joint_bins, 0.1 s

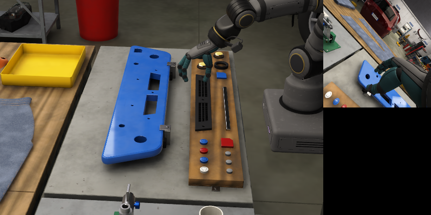R joints 56 -26 80 102 10 49 27, 420 248 289, 1 0 -100, 100 0 1, 43, tips 13 16 105, 17 69 106, 3 73 105. Torso joints 527. Base. Camera 453 1587 969, 4 -86 -50, -100 -6 2

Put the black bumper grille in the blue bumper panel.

115 129 109 144 130 117 118 204 128 128 128 128 128 128 128 128 128 128 128 128 128
